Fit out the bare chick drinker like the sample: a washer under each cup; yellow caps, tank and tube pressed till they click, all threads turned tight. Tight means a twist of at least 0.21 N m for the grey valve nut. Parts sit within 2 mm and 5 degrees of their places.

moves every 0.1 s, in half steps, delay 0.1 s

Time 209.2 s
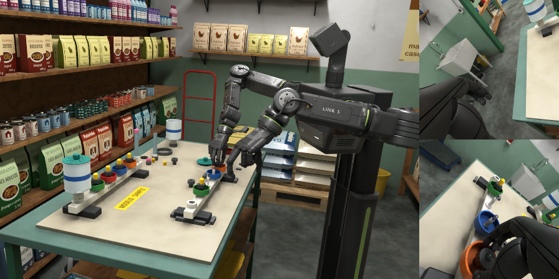C516 R515623601501600503463503407035t512515604i520563606m505563605r492534555l482533549e537545686 L524582472500600500591500541069t513502605i520420605m505420605r492467555l482467550e620548469

R498496499496426500500l501500501
R502496501496452499500
hold
hold
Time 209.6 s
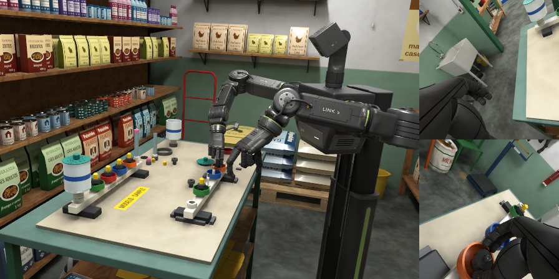C516 R514622600500600501500501400035t512515604i520563606m505563605r492534555l482533550e537552688 L524582472500600500591500541069t513502605i520420605m505420605r492467555l482467550e620549469

hold
hold
R501500503499500502500t501503500i500496500m501497500
Rt501505500i500494500m501496500
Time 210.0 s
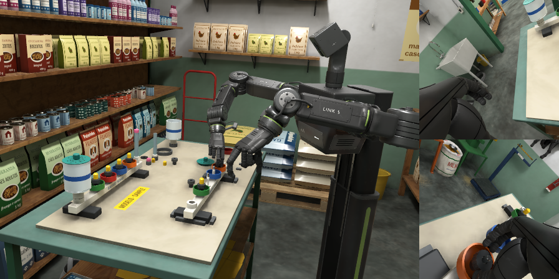C516 R514622600500600500502500400034t512516604i520562606m505562605r492534555l483533550e537552688 L524582472500600500591500541069t513502605i520420605m505420605r492467555l482467550e620549469

R502500501i500494500m500496500
Rt500504500i500494500m500496500
R502500501498502499500t500499500i500494500m500496500
R502500501498508499500i500494500m500496500
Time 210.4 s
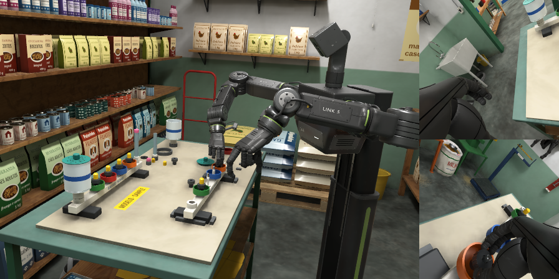C516 R514622600500600500502500400025t513518605i520554606m505557605r492534555l483533550e537552688 L524582472500600500591500541069t513502605i520420605m505420605r492467555l482467550e620549469

R501500503500534500500m500496500
R501500503502564501500i500499499m500496500e504472500
R503500503502592501500m500495500e508502514
R504500501500614500500t500505499i499494498m500498499
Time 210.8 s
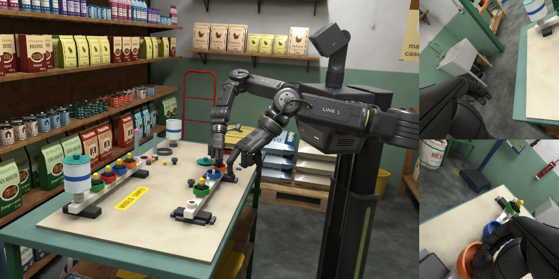C516 R514623600500600502475502403024t513517604i521553605m506554606r492534555l483533550e538550689 L524582472500600500591500541069t513502605i520420605m505420605r492467555l482467550e620549469

R499498502497630501500t501516496i498489497m499493496r500500499l500500498
R497496503495642502500t502526492i497485495m499487494r500500497
R494496504494634504500t504527490i497484494m499484493l500500498e469532447
R496494505496596505500r500500498l500500498
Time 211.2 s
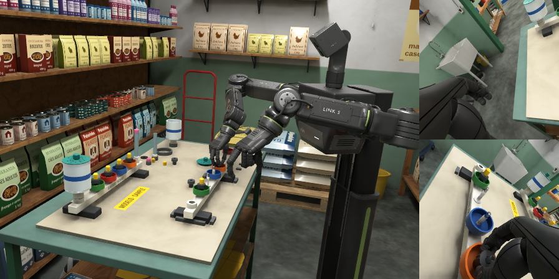C516 R514623600501600501417501444018t511522604i520549605m506555605r492534553l482533548e535557686 L524582472500600500591500542069t513502605i520420605m505420605r492467555l482467550e620549469

Rr500500498
R498496506i496487495r500500498l501500498
Rt507527490r500500498
R497496507500504500500
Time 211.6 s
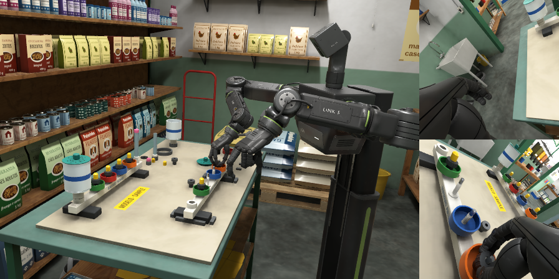C516 R514623599500600500407500463018t510521604i520549605m506555606r492534551l483533546e533558682 L524582472500600500591500541069t513502605i520420605m505420605r492467555l482467550e620549469

R497496507t508527490i497486494r500500498l500500498
hold
hold
R497496507502512501500e494490487
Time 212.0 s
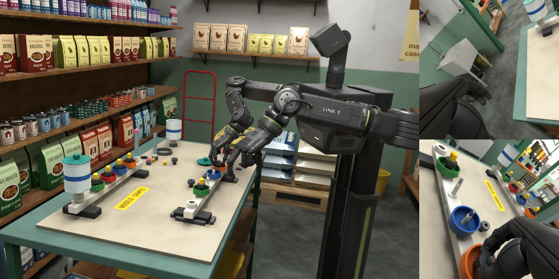C516 R514623599500600499407500464018t510521604i519549605m506555605r492534549l482533544e533558682 L524582472500600500591500541069t513502605i520420605m505420605r492467555l482467550e620549469

R497496507502526501500r500501499l500501499e488480470
R497496507502538501500e483466455
R498496506502544501500e482464448
R498496506502546501500e482462446
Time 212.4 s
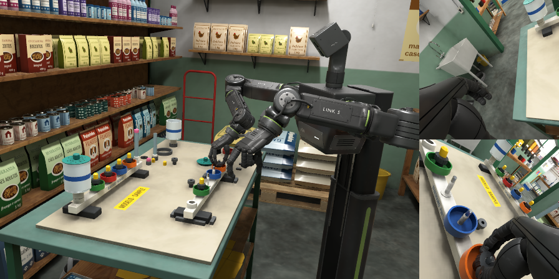C516 R514623599500600500402500479016t514523604i519548605m506555606r492534548l482534543e531554677 L524582471500600500591500541069t513502605i520420605m505420605r492467555l482467550e620548469

R499496508502548501500t504525490m499484492r499501499l500501499e484464447
R500496511500538500500t501526490i498485494m498481492e490470453
R500496511
Rt501526489i498488495m499480491r500501500
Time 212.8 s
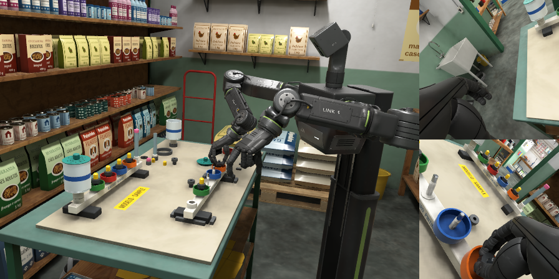C516 R513622599499600500400499500012t516524604i520544604m500553606r491535547l482535542e529549670 L524582471500600500591500541069t513502605i520420605m505420605r492467555l482467550e620548469

hold
hold
R501498509503502499500t499527489
hold
Rt498527488i496490495
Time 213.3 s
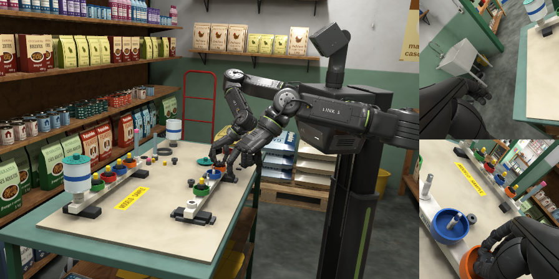C516 R513622599499600500400499501011t516524604i521543604m499552605r492536547l482535542e529549669 L524582471500600500591500541069t513502605i520420605m505420605r492467555l482467550e620548469

Rt498519494i497493497m505487494
R502498511501502498500t499505499i499498499m502497499
R503498514501500496500t500499500i501500500m499500500e503488499
Rt500499500i500501500m498501500
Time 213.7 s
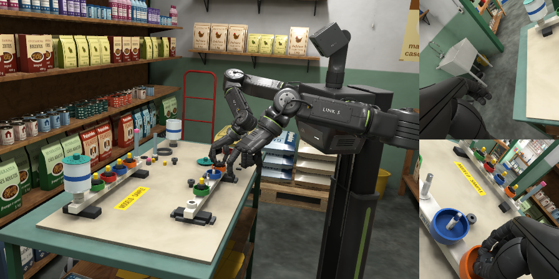C516 R513622599499600500400499501014t516523604i521545605m501554606r492536547l482535542e529548669 L524582472500600500591500541069t513502605i520420605m505420605r492467555l482467550e620548469

R502498511501486496500t499499499i500501499m499501499
R501500509501448498500t499498499i499501499m499502499
R501500509501420498500t498494500i499509500m501507500r500500501l500499503e525490563
R502498507500430500500t497490500i498517499m502510500r500498505
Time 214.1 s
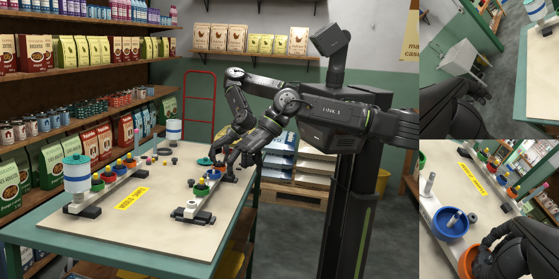C516 R513622600501600501401501488020t516520604i523549605m499556605r492536547l482535542e531547674 L524582472500600500591500541069t513502605i520420605m505420605r492467555l482467550e620548469

R502498505500458500500t496491500i498518499m504506500r500499504l500498505
Rt497497501i497510500l500499502
Rt499503501i499501501m503500500r500500502l500500501
Rt500504500i500497501m503500500l501500501
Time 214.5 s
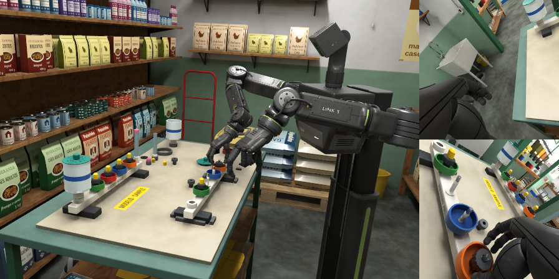C516 R513622600501600501407501464041t513511605i520567605m503563605r492535551l481533547e533546678 L524582472500600500591500541069t513502605i520420605m505420605r492467555l482467550e620549469

Rt500503500i500500501m502499500r500499504l501500503
Rt500506500i500495500m501495500
R503498503497500501500t500505500i500494500m500495500l500500502
Rt500505500i500494500m500495500
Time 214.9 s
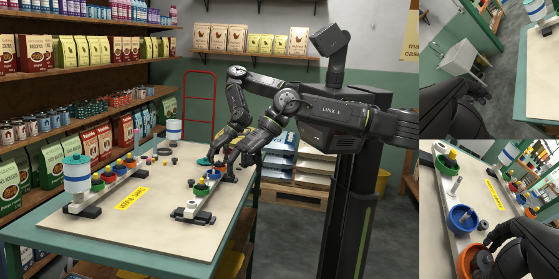C516 R513622600501600501407501463031t513517605i520563606m505560605r492534555l482533550e533546678 L524582472500600500591500541069t513502605i520420605m505420605r492467555l482467550e620549469

Rt500505500i500494500m500495500
R501500503500502500500t500500499i500494500m500495500
Rt500499500i500494500m500494500
R501500503500502500500i500494500m500500499
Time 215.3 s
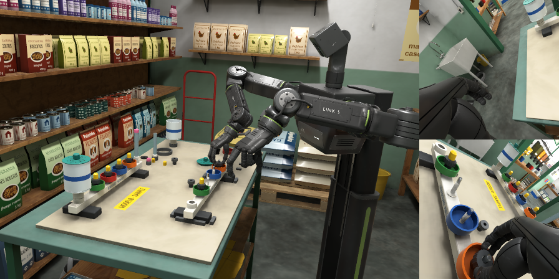C516 R514622600500600500407500464024t513519605i520555606m505555606r492534556l482533550e533546678 L524582472500600500591500541069t513502605i520420605m505420605r492467555l482467550e620549469

Rt501510498i499496499m500496498r500500499
R504500501500510500500t502522494i499493497m500492496r500500498l500500498
R504500501500520500500t502523493i498491496m500490496r500500497l501500498
R502498501499530502500t502522493i498489496m499489496
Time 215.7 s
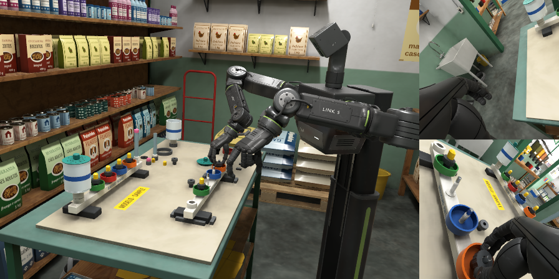C516 R514622600500600500406500466020t513521604i520554605m505555605r492534554l482533549e532546677 L524582472500600500591500541069t513502605i520420605m505420605r492467555l482467550e620549469

R502498501500536500500r500500498l501500498
R502498501500540500500t504522493r500500498e487494461
R502498501500542500500t505524492i498488496m500488495r500500498l500500498e488480448
R502498501500542500500t507527490i498487495m500487494r500500498l500500498e489468444
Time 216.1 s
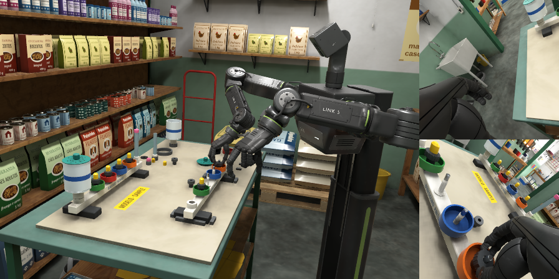C516 R514622600500600500401500486019t509522604i520553605m504554605r492534552l483533547e530546672 L524582472500600500591500541069t513502605i520420605m505420605r492467555l482467550e620549469

R500498500500542500500t509529489i497486495m500485494r500500498e492466443
R500498500500534500500i497486495r500500498l500500498
Rt512529488m500485493r500501498
Rl500501499
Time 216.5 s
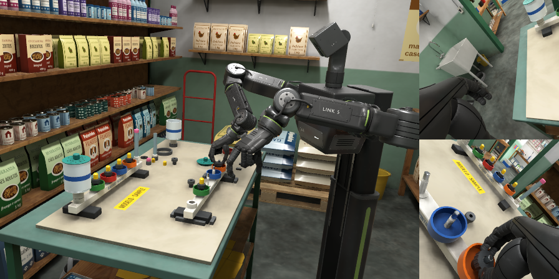C516 R514622600500600500400500507018t506522604i520551605m505554605r492533549l482533544e529542665 L524582472500600500591500541069t513502605i520420605m505420605r492467555l482467550e620549469

Rt515530488r500501499l500501499
hold
hold
R502498501500514500500t516530488r500501499l500501499e499486474
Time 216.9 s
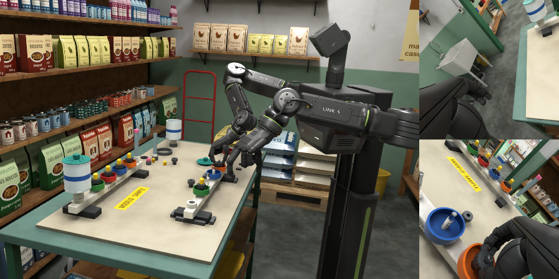C516 R514622600500600500400500509018t506522604i520551605m505554605r492534548l482534543e529542664 L524582472500600500591500541069t513502605i520420605m505420605r492467555l482467550e620549469

R502498501500526500500e500472461
R502498501500536500500t517530487e501464447
R500498500500536500500e503466448
R500498500500528500500t518531487r499501500
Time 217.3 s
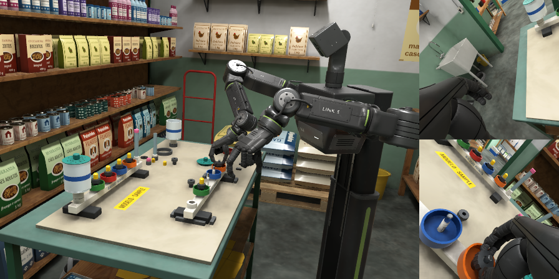C516 R514622600500600500403500523018t506522604i520552605m506554605r492535547l482535542e529537658 L524582472500600500591500541069t513502605i520420605m505420605r492467555l482467550e620549469

hold
Rt519531487m499484493
hold
hold
R502500501500500500500
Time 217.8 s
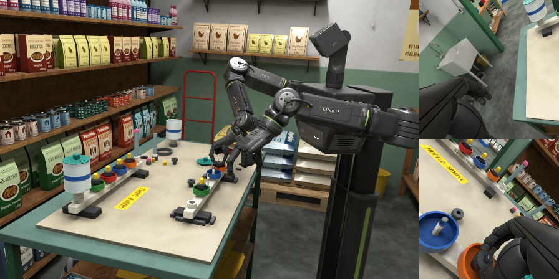C516 R513622600500600500404500529018t506522604i520552605m507554605r491536547l482535542e530536655 L524582472500600500591500541069t513502605i520420605m505420605r492467555l482467550e620549469

hold
Rt520531486i497486494m498484492
hold
Rt513519494i498491497m498490496
R501498498500504500500t502503500i500498500m500498500e501492492
Rt500499500i500501500m501501500e503490482
R501498498500504500500t501499500i500501500m501502500e504486478
R502496501500504500500t502499500i500502500m500502500e506482479
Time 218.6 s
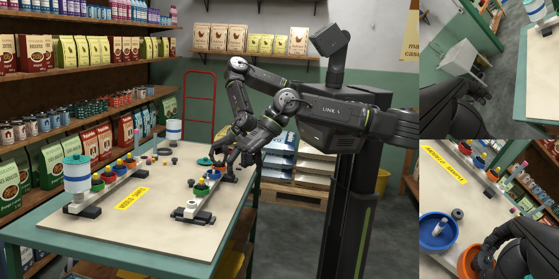C516 R513622600500600500405500530022t505519604i520553605m507556606r491536547l482535542e530534654 L524582472500600500591500541069t513502605i520420605m505420605r492467555l482467550e620549469

R502490501t502498500i500503500m500502500e509472488
R501478503t503495500i500508500m500506499r500499502l500499502e514466486
R501462503t505491500i500512500m499510499r500498503e520454493
R498452512t505494500r501497504l501498505e522454511
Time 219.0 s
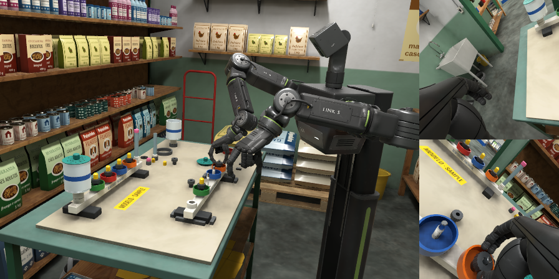C516 R513620600500600500405500532035t508514604i520561605m507562605r491535549l481534544e532529652 L524582472500600500591500541069t513502605i520420605m505420605r492467555l482467550e620549469

R492452531500498500500r500499505l501499503e522462537
R481464559e520478566
R469484591500496500500t501500500r500501503l500500501e518498599
R464504615500496500500r500500502l500500501e520516619
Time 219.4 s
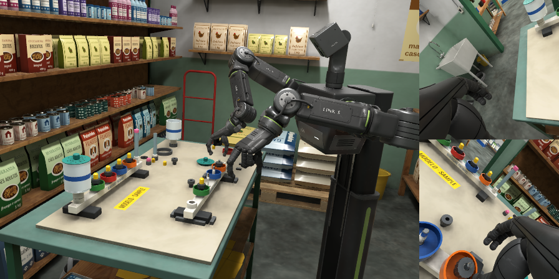C516 R511613607500600500405500530043t512511604i520566605m506567605r492534554l482533547e535524661 L524582472500600500591500541069t513502605i520420605m505420605r492467555l482467550e620549469

R463514629500496500500l500500501e528526629
R468520633500494500500l500500501e537546643
R471520635l500500501e547570655
R476520634500494500500l500500501e563592659
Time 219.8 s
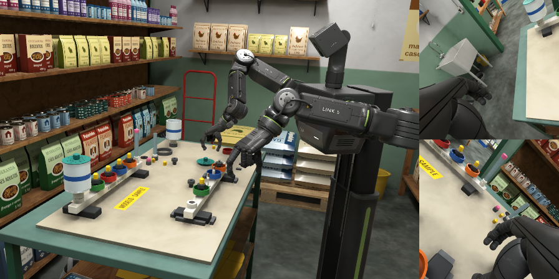C516 R505616627500600500404500527043t512511604i520566605m506567605r492534555l482533549e541530684 L524582472500600500591500541069t513502605i520420605m505420605r492467555l482467550e620549469

R479520638e581608658
R485522640501496503500l501500501e600614646
R490522642501496503500e613614625
R495522642501496503500e623604608
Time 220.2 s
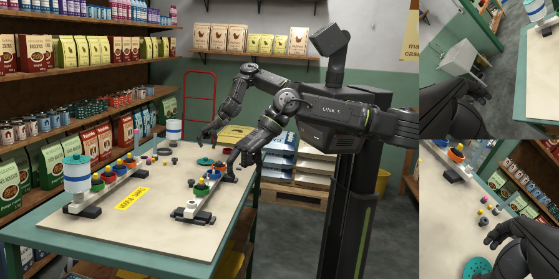C516 R501619649500600500403500525043t512511604i520566605m506567605r492534555l482533550e556548708 L524582472500600500591500541069t513502605i520420605m505420605r492467555l482467550e620549469

R500520639502496501500e625590587
R505520641502496501500e625572565
R511520639502496501500e620558551
R515520639502496501500e615546540
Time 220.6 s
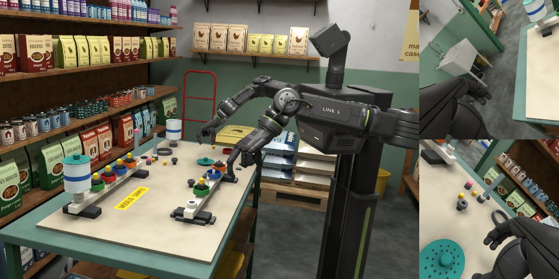C516 R502623672500600500402500522043t512511604i520566605m506567605r492534555l482533550e576561720 L524582472500600500591500541069t513502605i520420605m505420605r492467555l482467550e620549469

R520520636502496501500
R526522637502496501500
R529520636500496500500
R533520631500496500500
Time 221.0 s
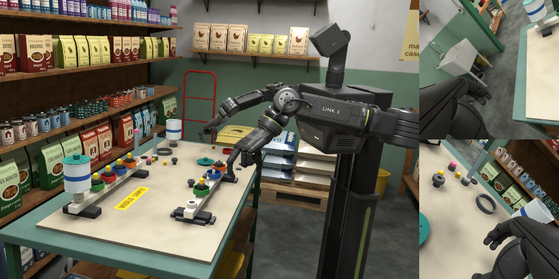C516 R505626694500600500402500520043t512511604i520566605m506567605r492534555l482533550e594567724 L524582472500600500591500541069t513502605i520420605m505420605r492467555l482467550e620549469

R536518623500496500500
R535514610501496503500
R532512590e550510498
R524508565502498501500e533508498
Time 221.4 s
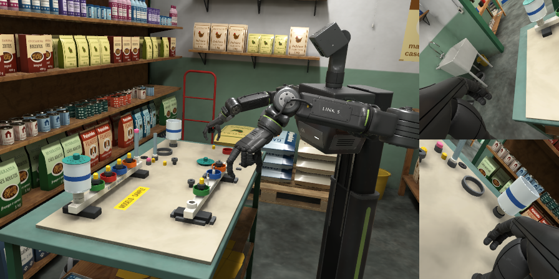C516 R510629712500600500402500517043t512511604i520566605m506567605r492534555l482533550e605569724 L524582472500600500591500541069t513502605i520420605m505420605r492467555l482467550e620548469

R515504538e518506498
hold
hold
hold
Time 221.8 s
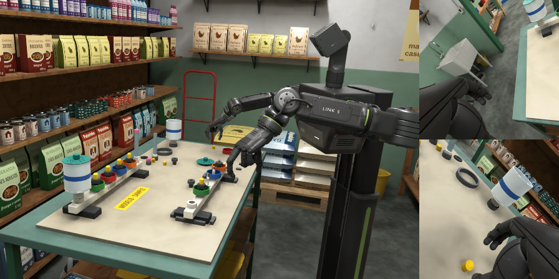C516 R512630717500600500401500517043t512511604i520566605m506567605r492534555l482533550e608570724 L524582472500600500591500541069t513502605i520420605m505420605r492467555l482467550e620548469

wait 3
R503500497
hold
hold
R503498499
